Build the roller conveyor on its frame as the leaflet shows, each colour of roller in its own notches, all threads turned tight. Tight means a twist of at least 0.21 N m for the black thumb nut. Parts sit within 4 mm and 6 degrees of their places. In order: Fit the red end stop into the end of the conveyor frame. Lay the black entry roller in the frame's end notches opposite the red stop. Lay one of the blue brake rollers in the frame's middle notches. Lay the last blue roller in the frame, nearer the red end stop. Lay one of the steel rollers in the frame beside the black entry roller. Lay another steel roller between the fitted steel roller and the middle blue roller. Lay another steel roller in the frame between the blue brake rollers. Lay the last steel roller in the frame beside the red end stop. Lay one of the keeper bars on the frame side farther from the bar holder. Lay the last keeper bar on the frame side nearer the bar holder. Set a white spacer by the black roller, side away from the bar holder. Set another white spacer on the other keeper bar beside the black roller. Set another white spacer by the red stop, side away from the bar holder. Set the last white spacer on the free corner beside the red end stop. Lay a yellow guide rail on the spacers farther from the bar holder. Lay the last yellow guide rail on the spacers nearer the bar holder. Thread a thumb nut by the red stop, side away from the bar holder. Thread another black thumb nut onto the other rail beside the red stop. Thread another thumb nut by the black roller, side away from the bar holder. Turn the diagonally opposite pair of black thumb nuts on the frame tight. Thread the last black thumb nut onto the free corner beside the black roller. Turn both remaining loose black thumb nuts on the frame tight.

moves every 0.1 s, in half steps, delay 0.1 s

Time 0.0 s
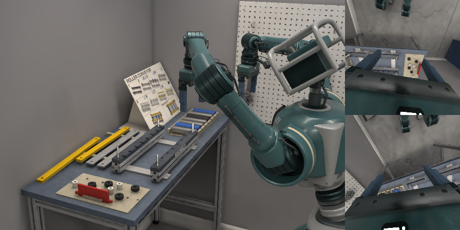C521 R580633651500600501445501416110e651591673 L521619577501600500444501417110e529579503

hold
R500494500 L500494500
R500482500e500482500 L500482500e500482500
R500464500e500464500 L500464500e500464500
R500452500e500454500 L500452500e500454500
R500446500e499454498 L500446500e501454502
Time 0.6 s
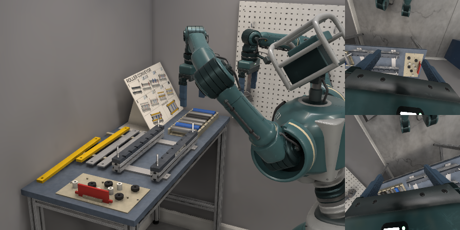C521 R580626651500600501445501416110e651585673 L521612577501600500444501417110e530573504

R500452500e499456498 L500452500e501456502
R500458500e500458500 L500458500e500458500
R500464500e501460502 L500464500e499460498
R500476500e503464503 L500476500e497464497
hold
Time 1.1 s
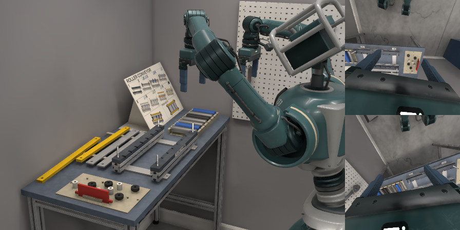C521 R580615651500600501445501416110e651573673 L521601577501600500444501417110e530561503

L500500500
hold
hold
hold
R483510514500500500460
R464522529500500500460
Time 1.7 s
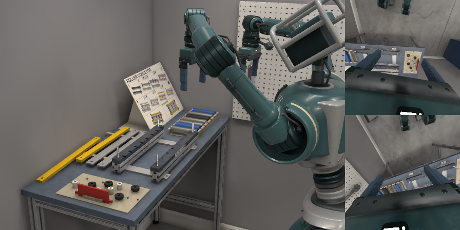C521 R580615652500600501445501416110e650573673 L521602577501600500444501417110e529561503

R445534544500500500460
R433540551500500500460e448508506
R425546557500500500460e441508503
R424548558501500502460e438512503
R428544558501500502466e440516505
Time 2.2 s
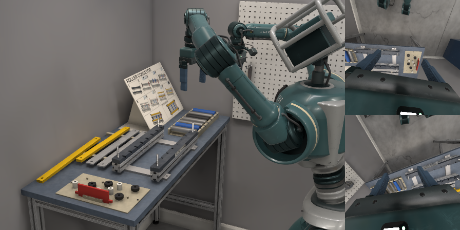C521 R563625664501600500445501416068e636576675 L521601577501600500444501417110e529561503

R438538550e446518503
R452530539e456514499
R466522528
R480512516
R489506506
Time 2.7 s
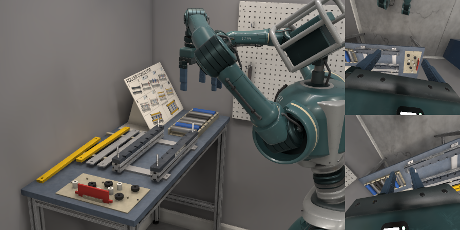C521 R550634675501600501445501416038e625579675 L521602577501600500444501417110e529561503

hold
hold
R500498500
hold
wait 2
B502499501
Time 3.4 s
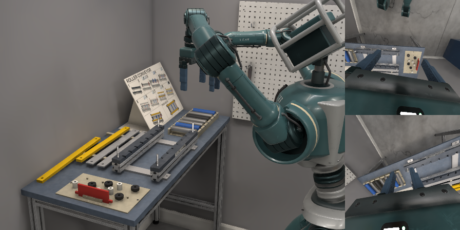C521 R549634675500600501445501416038e625580675 L521601577501600500444501417110e529561503

B508495503
B517489506
B526483509
B534478512
B541473514
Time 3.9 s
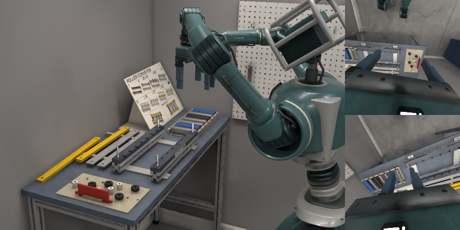C521 R543634682500600501447501415038e620580682 L517601584501600500446501416110e527561509

B547469516
B551467518
R500502503 B554466519
B555465519
B555465519
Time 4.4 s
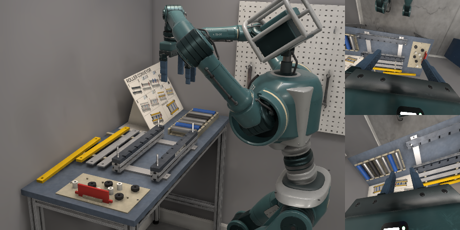C521 R522634706500600501452501412038e600580709 L502601606501600500452501412110e518561530

B554466519
B551468518
B545471516
B539474514
B532479511
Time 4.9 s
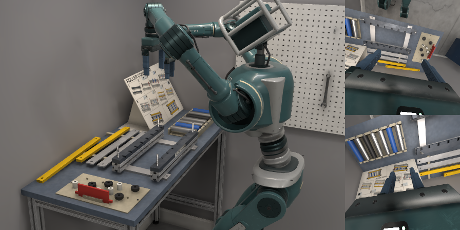C521 R497634730500600501459501409038e572580741 L485602628501600500458501409110e504561557

B524484508
B515490505
B507496503
hold
hold
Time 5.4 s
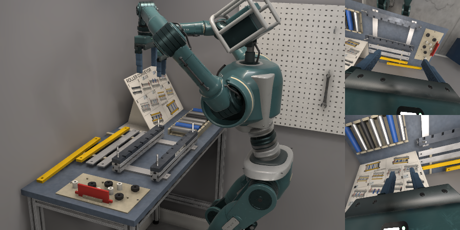C521 R491634736500600501460501408038e565580748 L480602634501600500460500409110e501561563

hold
hold
hold
hold
L498486496500500500460
L496476493500496500460
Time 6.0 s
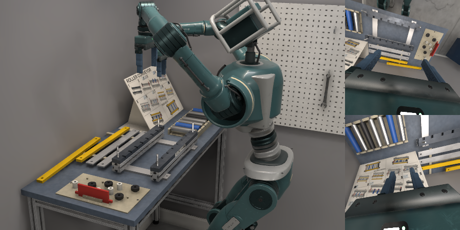C521 R491634735500600501460501408038e565580748 L480601633501600500460501409110e501561562

L491492484500484500460
L484520475500470500460
L473546460500450500460
L466562450500434500460e492530452
L461572442500424500460e481548444
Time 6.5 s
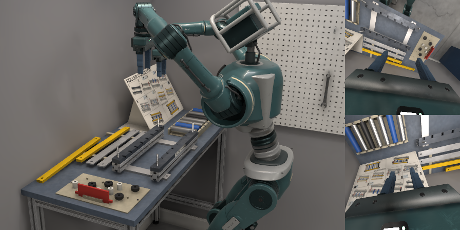C521 R491634735500600501460501408038e565580748 L476603628501600500481500402071e501562558

L458578436500418500463e479556441
L458580436500414500500e482560442
L458580436500414500500e489558447
L458580436500414500500e490562448
L457580435500414500500e491568450
